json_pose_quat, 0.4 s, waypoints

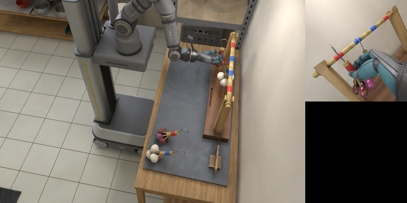R 535 -38 245, 75 65 -10, 66 -75 1, 11, tips 13 27 104, 17 50 105, 4 51 105. Base. Camera 433 -1045 1219, -13 56 -82, 98 22 0
{"arm": {"position": [0.535, -0.038, 0.245], "rotation": [0.231, -0.692, -0.264, -0.630], "gripper": 0.011, "thumb": [0.013, 0.027, 0.104], "index": [0.017, 0.050, 0.105], "middle": [0.004, 0.051, 0.105]}, "base": [0.000, 0.000, 0.000]}

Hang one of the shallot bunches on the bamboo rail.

{"arm": {"position": [0.569, -0.036, 0.240], "rotation": [0.231, -0.692, -0.266, -0.630], "gripper": 0.000, "thumb": [0.015, 0.043, 0.098], "index": [0.017, 0.041, 0.102], "middle": [0.004, 0.046, 0.103]}, "base": [0.001, 0.000, 0.000]}
